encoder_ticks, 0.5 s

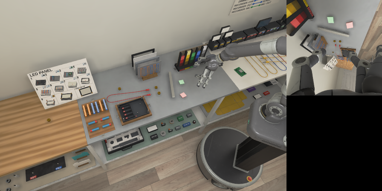R joints 24 6 -1 127 -115 -29 -8, 583 -134 259, 60 12 -79, -46 86 -22, 52, tips 0 -38 176, 30 124 157, 0 37 178, -30 124 157. Torso joints 795. Base. Camera 571 852 1334, 22 -50 -84, -92 -40 0
2318,2121,2035,3496,736,1714,1955,52,0,-38,176,30,124,157,0,37,178,-30,124,157,795,0,0,2048

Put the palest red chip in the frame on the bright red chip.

2288,2219,2030,3395,604,1589,1970,56,0,-41,176,30,125,157,0,38,178,-30,125,157,795,0,0,2048
